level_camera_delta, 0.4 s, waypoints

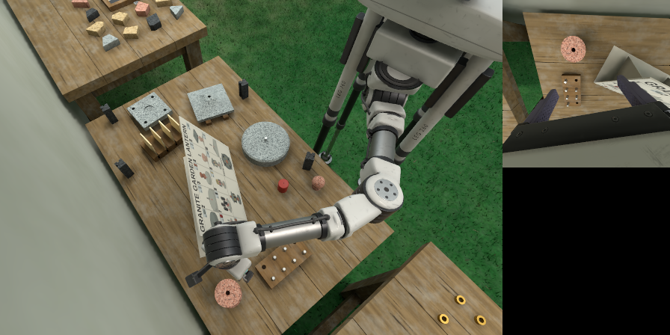R -58 772 125, -1 100 2, -79 -2 61, 110. Base. Camera 1042, 0 89 46, 100 0 0

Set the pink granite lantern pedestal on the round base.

R486608445499500500501 B500500500
